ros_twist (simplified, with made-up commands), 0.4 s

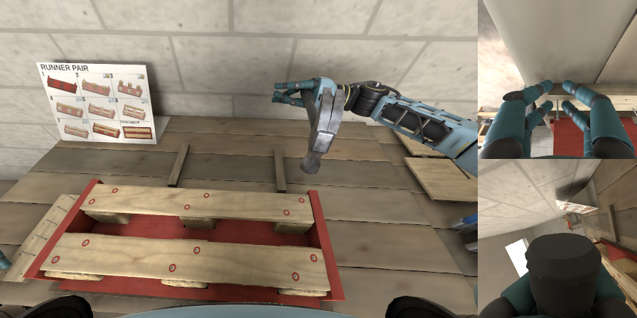R 579 -117 257, 21 98 0, -31 7 -95, 0, tips 19 22 128, 19 31 141, -19 7 139, -19 -12 140. L 184 601 0, -3 -48 -87, 100 -6 0, 13, tips 19 15 131, 19 -14 131, -19 -14 131, -19 14 131. Base. Head 0 50. Camera 130 1 504, 64 0 -77, 0 -100 0

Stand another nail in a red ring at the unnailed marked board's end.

right_twist: {linear: {x: 0.000, y: 0.000, z: 0.000}, angular: {x: 0.00, y: 0.00, z: 0.00}}
right_gripper: {position: 0.000}
right_thumb: {thumb_x: 0.000, thumb_y: 0.000, thumb_z: 0.000}
right_index: {index_x: 0.000, index_y: 0.000, index_z: 0.000}
right_middle: {middle_x: 0.000, middle_y: 0.012, middle_z: 0.006}
right_ring: {ring_x: 0.000, ring_y: 0.000, ring_z: 0.000}
left_twist: {linear: {x: 0.000, y: 0.000, z: 0.000}, angular: {x: 0.00, y: 0.00, z: 0.00}}
left_gripper: {position: 0.003}
left_thumb: {thumb_x: 0.000, thumb_y: -0.013, thumb_z: 0.000}
left_index: {index_x: 0.000, index_y: 0.011, index_z: 0.001}
left_middle: {middle_x: 0.000, middle_y: 0.013, middle_z: 0.000}
left_ring: {ring_x: 0.000, ring_y: -0.014, ring_z: 0.000}
cmd_vel: {linear: {x: 0.000, y: 0.000}, angular: {z: 0.000}}
head: {pan: 0.00, tilt: 0.00}
